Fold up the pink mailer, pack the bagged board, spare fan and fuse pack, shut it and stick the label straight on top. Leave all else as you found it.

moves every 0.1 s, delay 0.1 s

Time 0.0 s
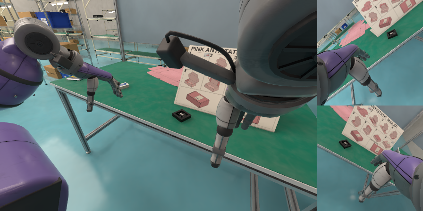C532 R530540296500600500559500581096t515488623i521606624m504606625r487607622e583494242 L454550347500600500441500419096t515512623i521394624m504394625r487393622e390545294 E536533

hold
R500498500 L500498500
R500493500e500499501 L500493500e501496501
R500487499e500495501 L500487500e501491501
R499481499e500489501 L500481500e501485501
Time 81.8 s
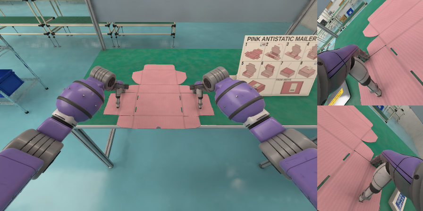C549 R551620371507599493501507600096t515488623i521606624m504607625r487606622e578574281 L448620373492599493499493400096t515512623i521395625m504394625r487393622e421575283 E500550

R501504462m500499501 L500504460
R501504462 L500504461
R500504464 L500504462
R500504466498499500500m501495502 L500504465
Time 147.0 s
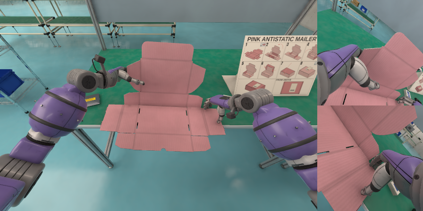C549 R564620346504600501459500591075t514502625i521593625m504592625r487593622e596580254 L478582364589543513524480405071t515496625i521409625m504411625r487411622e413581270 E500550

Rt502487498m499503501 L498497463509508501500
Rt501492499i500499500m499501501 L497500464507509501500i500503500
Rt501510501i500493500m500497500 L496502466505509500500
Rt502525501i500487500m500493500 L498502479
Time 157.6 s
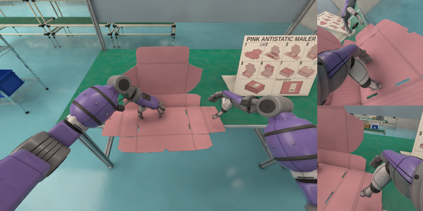C549 R561609347450586510505492600081t515499624i521595625m504595625r487595622e592586246 L490620345501600504400501492072t521498624i523411625m504410625r487410622e426577284 E500550

L497515505t489494500m499501500
L497515503t488494500i497499500
Lt493495500i498499500m500501500
Lt495491500i499503500m500503500
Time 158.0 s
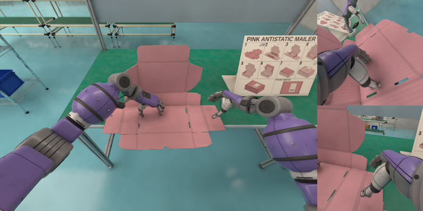C549 R561609348450586510506491599081t515499624i521595625m504595625r487595622e592586246 L490620347501600504400501493071t520496624i521409626m504411625r487410622e427576285 E500550

Lt496488500i500505500
R500502503 Lt496490500
R500502504 Lt495493500i499504500m501500500
Lt495495500m500499500
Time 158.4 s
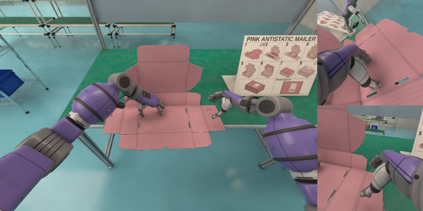C549 R561609348450586510506491599081t515499624i521595625m504595625r487595622e592586246 L490620347500600505400500493070t521496624i522409625m504413625r487410622e427576285 E500550

R500501503 Lt494496500i499503500
Lt494496500m500498500
Lt494497500
R500503505t500505500i500495500m500495500r500497500
R500506513t500511500i500490500m500490500r500491500 Lt494497501
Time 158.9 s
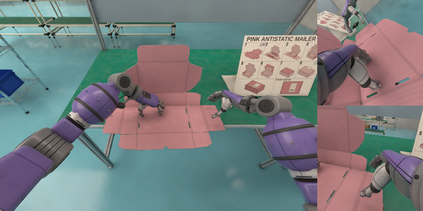C549 R561609348450586510506491599081t515499624i521595625m504595625r487595622e591586247 L490620347500600505400501492071t521497624i523409625m504413625r487410622e427576285 E500550

R500509522499499500500t500512500i500488500m500488500r500489500
R501511529500498500500t500509500i500495500m500497500r500493500 Lt494497501
R499513531t500499500m500499500r500500499 Li498501500
R496514531500499499500t500502500i500498500m500499500r500497500 Lt494498500
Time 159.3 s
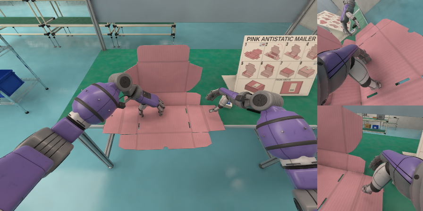C549 R561613357450586509504492600058t515511624i521584625m504585625r487585622e589586254 L490620347500600505400500492071t521497624i523410625m504412625r487410622e427576285 E500550

R491514526500499499500t501517498i500489499m500493499r500497500
R483512515t500502500i500498500m500497500
R478511505
R479508499
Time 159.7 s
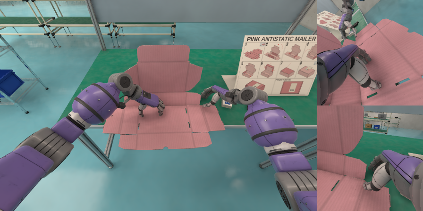C549 R556618365450586508503492600047t515518624i521579625m504581625r487582622e584585263 L490620347500600505400500493071t521497624i522410625m504412625r487410622e427576285 E500550

R484505494500500500500
R492500485
R497496476
R497493472
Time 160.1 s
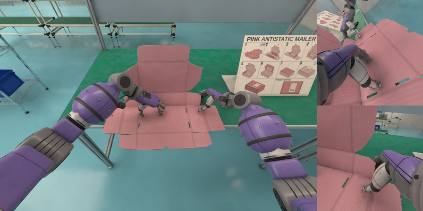C549 R551619360450586509503491600055t515512624i521582625m504582625r487582622e582588260 L490620347500600505400500493071t521497624i522409625m504412625r487410622e427576285 E500550

R493493473
R489494475
R483495478
R478496482i500498500
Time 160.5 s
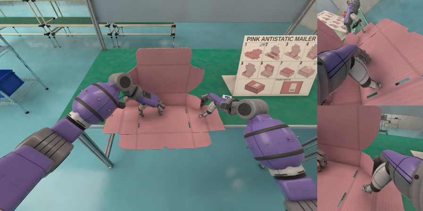C549 R547615349450586509503491600056t515512624i521584625m504582625r487582622e585590249 L490620347500600505400500493071t521497624i522410625m504412625r487410622e427576285 E500550

R474497487i500497500
R471499493
R470501499
R470503505i501498500
